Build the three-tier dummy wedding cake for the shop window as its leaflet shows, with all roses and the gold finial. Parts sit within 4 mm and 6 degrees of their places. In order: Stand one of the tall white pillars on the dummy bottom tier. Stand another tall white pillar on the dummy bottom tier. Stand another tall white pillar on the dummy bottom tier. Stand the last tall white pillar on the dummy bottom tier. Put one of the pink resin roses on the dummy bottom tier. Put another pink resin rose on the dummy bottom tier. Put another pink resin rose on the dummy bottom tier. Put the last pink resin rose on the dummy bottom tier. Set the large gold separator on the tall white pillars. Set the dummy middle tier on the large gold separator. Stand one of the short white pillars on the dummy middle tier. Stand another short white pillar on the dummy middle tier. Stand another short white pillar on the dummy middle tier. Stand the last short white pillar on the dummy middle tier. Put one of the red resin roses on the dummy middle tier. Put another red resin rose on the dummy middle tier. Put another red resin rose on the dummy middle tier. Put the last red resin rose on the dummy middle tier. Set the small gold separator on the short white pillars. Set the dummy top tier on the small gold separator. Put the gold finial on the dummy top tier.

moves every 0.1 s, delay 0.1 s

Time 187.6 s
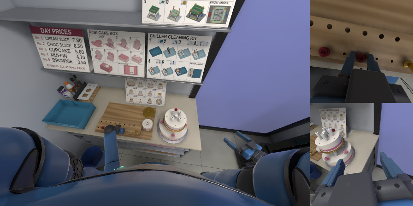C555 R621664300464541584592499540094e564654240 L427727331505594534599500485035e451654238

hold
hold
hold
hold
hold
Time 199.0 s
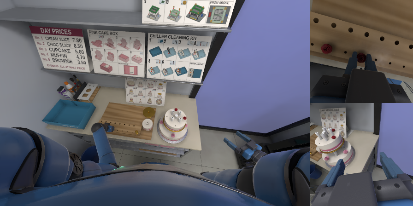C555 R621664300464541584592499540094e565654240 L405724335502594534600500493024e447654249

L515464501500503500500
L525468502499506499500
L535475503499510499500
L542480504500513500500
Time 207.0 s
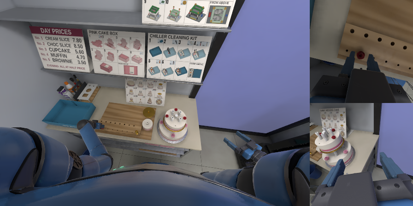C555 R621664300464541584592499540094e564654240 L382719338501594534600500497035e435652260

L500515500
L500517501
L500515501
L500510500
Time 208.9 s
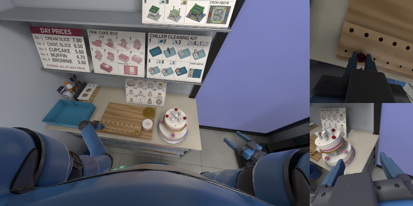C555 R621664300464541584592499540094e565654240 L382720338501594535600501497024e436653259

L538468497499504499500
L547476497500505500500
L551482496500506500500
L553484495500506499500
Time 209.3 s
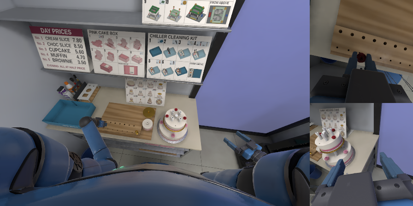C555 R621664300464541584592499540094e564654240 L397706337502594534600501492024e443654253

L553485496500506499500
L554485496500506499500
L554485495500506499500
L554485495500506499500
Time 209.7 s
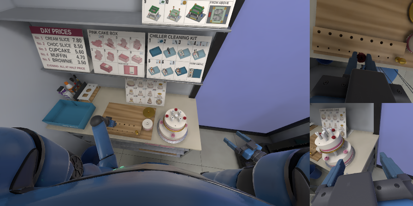C555 R621664300464541584592499540094e564654240 L420699335505594534599501484024e450654243

L553485496500506499500
L553485496500506499500
L554485495500506499500
L554484495500506499500
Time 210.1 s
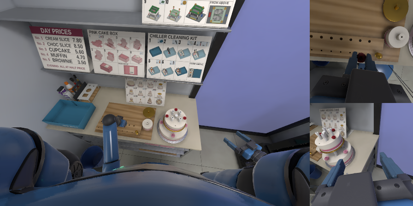C555 R621664300464541584592499540094e564654240 L443692333508594533597501476024e450654236

L554485495500506499500
L554485496500506499500
L554484496500506499500
L553484496500506499500
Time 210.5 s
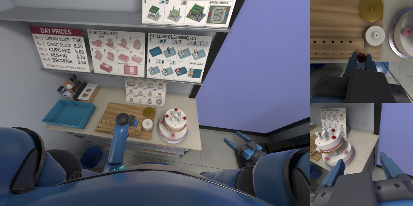C555 R621664300464541584592499540094e564654240 L466685331511594533595501468024e447654237

L554484496500506499500
L554484495500506500500
L554485495499505500500
L554485496499505499500
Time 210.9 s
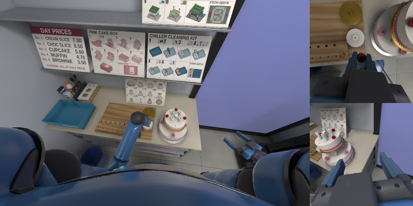C555 R621664300464541584592499540094e565654240 L489678329513594532592501460024e448655245

L554484496500506499500
L554484495500506499500
L554484495500506499500
L554484495500506500500
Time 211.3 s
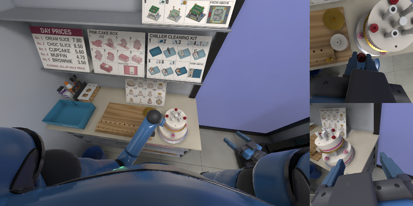C555 R621664300464541584592499540094e564654240 L512672327516594531588501453024e457654255

L552487495499506500500
L545499496500505499500
L535512497500504499500
L520516498
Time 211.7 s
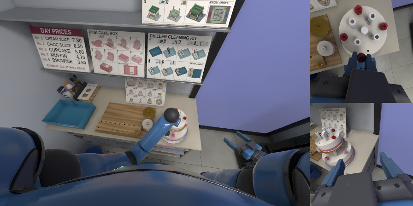C555 R621664300464541584592500540094e564654240 L534668325518594529584501446024e469650263

L507514499
L500509500
L499503500
hold
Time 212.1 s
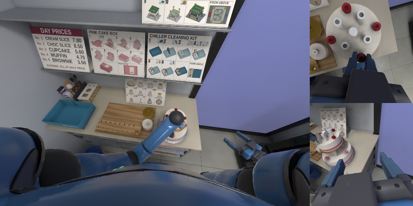C555 R621664300464541584592499540094e564654240 L540673325519594529583500444024e471650263

L500500500
hold
L500503500
L500507500
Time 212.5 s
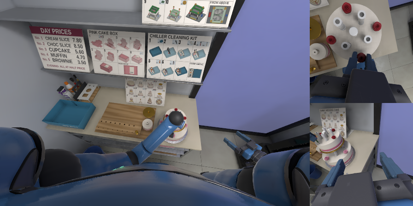C555 R621664300464541584592500540094e564654240 L540674325519594529583500444024e470650263

L499510500
L499513500
L500512500
L500510499500500500511
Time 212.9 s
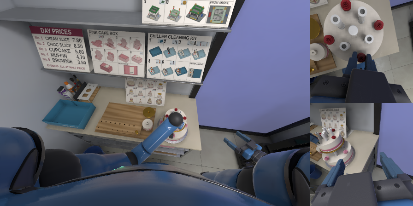C555 R621664300464541584592499540094e565654240 L540678325519594529583500444024e469651262

L500506499
L500502500
hold
hold
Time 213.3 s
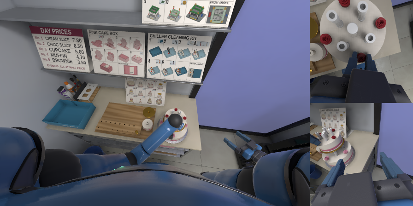C555 R621664300464541584592499540094e564654240 L540681325519594529583500444030e468651261

hold
hold
hold
L500494500
L500486500
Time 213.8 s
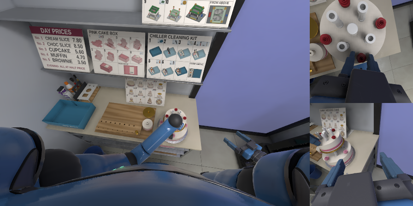C555 R621664300464541584592499540094e564654240 L540681325519594529583500444035e468651261

L500474500
L499464501500500500497
L493460507
L485466515
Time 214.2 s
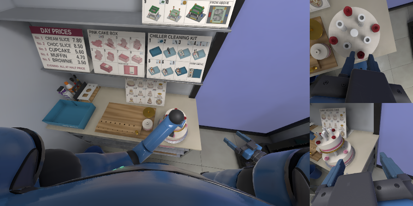C555 R621664300464541584592499540094e564654240 L539668325520594529583500444033e471650264

L476488525500501501500
L470510532500502501500
L467521535
L467523534500501500500
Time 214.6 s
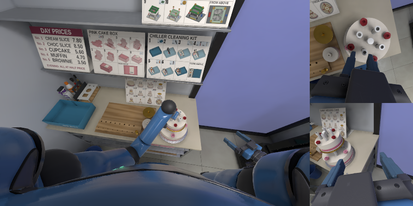C555 R621664300464540584592500540094e564654240 L528665337519594528582500443032e470649268

L467523533500501500500
L468522533500501500500
L469522533500501500500
L468522534
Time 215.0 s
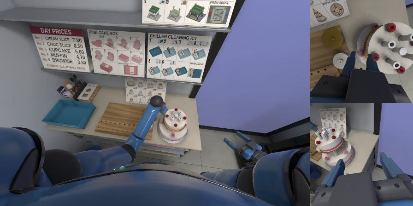C555 R621664300464541584592499540094e564654240 L514676352520594527581500441032e465649271

L468522534501501500500
L468522534
L468523533500501500500
L468523533
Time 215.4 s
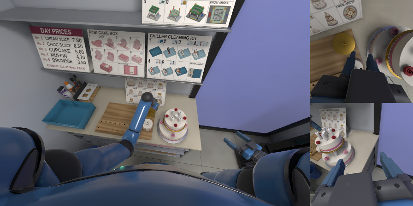C555 R621664300464541584592499540094e564654240 L500686367521594527580500440032e461648277

L470526531501501500500
L474530528
L482539519500501501500
L490545510
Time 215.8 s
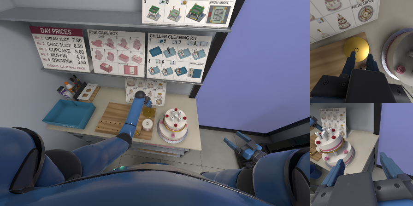C555 R621664300464541584592499540094e564654240 L487699380521594527579499439032e458645285

L497545504
L500541500
L501529499
L501518499
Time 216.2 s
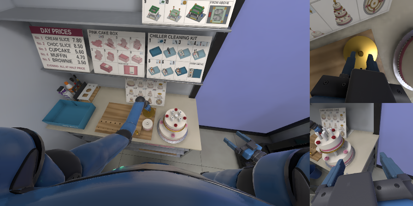C555 R621664300464541584592499540094e564654240 L486717381521594526579500438032e458643289

hold
L501501500
hold
L500500499
L500501500
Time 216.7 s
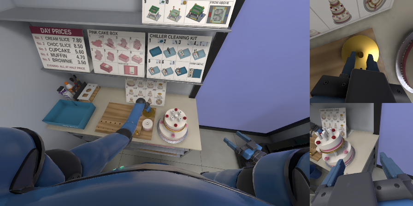C555 R621664300464541584592499540094e564654240 L486721381521594527579500438032e458642291

L500508500
L500514500
L500517499
L500516499
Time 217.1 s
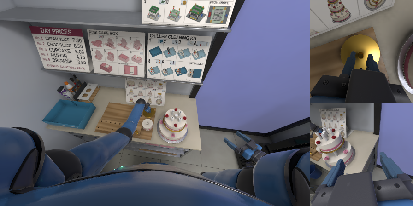C555 R621664300464541584592499540094e564654240 L486724381521594527579500438032e458641292

L500509500
hold
hold
L500500499500500500469
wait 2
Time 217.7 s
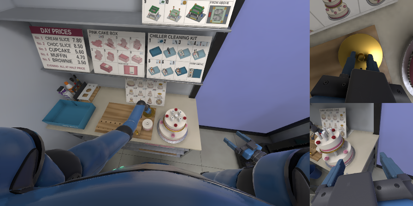C555 R621664300464541584592499540094e564654240 L486728381521594527579500438032e459640294

hold
hold
hold
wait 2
L500493500
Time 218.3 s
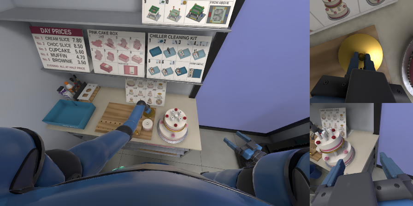C555 R621664300464541584592499540094e564654240 L486728381521594527579500438018e459640294

L500484500
L500470500
L500457500
L500449500
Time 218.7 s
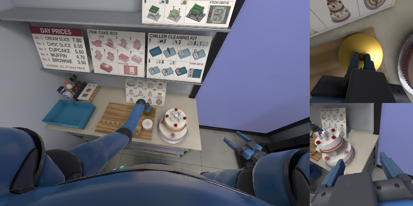C555 R621664300464541584592500540094e564654240 L486721381521594527579500438018e458642290

L500445500
L500443501
L501444500
L504445498
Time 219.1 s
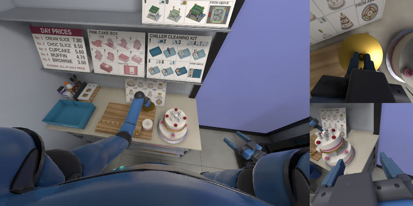C555 R621664300464540584592499540094e564654240 L486698381521594527579500438018e457644287

L509447494
L521456485
L534466477
L541475472
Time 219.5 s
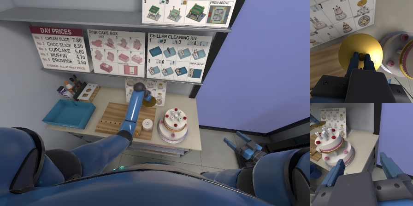C555 R621664300464541584592499540094e565654240 L491676377521594527579500438018e459644287

L544481469
L545484469
L545484469500499499500
L544483469
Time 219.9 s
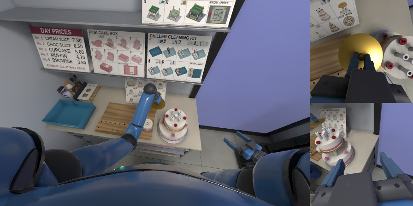C555 R621664300464541584592500540094e564654240 L509666365520594527579501438018e466645283

L543483469
L544483469
L543486470
L539497473
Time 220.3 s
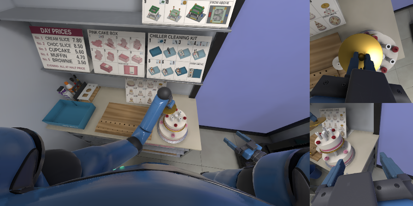C555 R621664300464541584592499540094e565654240 L529659351521594527579500439018e474644280

L531510478
L517516487
L506515496500500500500
L500509500
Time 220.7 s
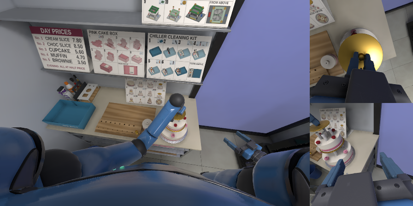C555 R621664300464540584592500540094e564654240 L542662342520594527579500439018e479644276

hold
hold
hold
L500500499
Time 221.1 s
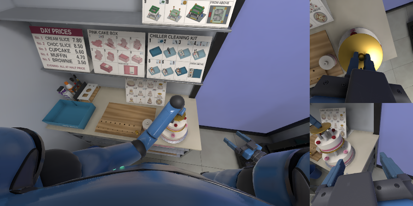C555 R621664300464541584592499540094e565654240 L542664342521594527579500439018e479644275

L500502499
L500504498
L499505499
L499505500
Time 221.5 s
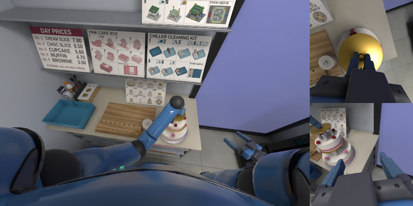C555 R621664300464541584592500540094e564654240 L542665341520594527579500439018e478644275

L500505500
L500505499
L500505499
L500503500
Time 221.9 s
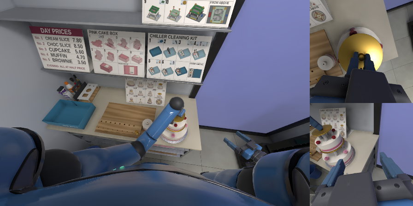C555 R621664300464541584592499540094e564654240 L542668341520594527579500439018e478645274

L500501500
hold
hold
L500501500500500500513
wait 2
